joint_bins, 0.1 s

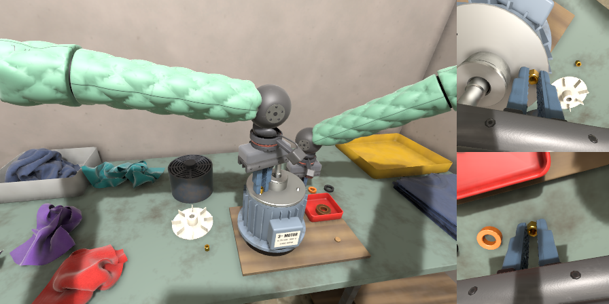R joints -42 122 14 110 104 -52 45, 669 -523 17, 0 0 -100, 24 97 0, 12. L joints 110 2 -97 107 107 -78 105, 527 -270 210, 0 0 -100, -6 100 0, 12. Torso joints 622. Camera 147 -39 566, 81 -31 -50, -36 -93 0

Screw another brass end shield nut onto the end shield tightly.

128 128 128 128 128 128 128 0 125 128 131 128 125 125 88 0 128
